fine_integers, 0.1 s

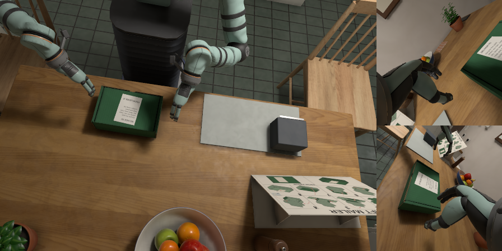R 451 -168 160, 0 0 -100, 51 86 0, 60, tips 13 3 105, 18 75 105, 4 76 105. L 487 155 158, 17 -4 -98, -97 20 -17, 50, tips 13 -8 104, 17 -71 105, 3 -70 105. Base. Camera 849 133 977, -35 8 -93, -11 99 12
45112,-16757,16015,-8361,-30245,-32,5988,1266,316,10458,1777,7547,10535,379,7581,10512,48720,15499,15837,-19163,23428,-2061,5015,1283,-776,10395,1742,-7058,10502,313,-7045,10530,0,0,0

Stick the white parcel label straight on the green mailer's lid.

done
